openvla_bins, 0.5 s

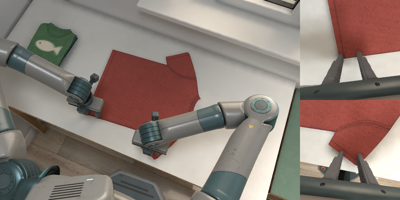R 3 200 1146, -1 35 94, 95 29 -11, 40. L -242 57 1200, -1 36 93, 95 29 -10, 40. Base. Camera 1163, 0 -35 -94

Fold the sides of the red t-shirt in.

128 129 130 128 128 128 80 128 129 131 128 128 128 80 128 128 128
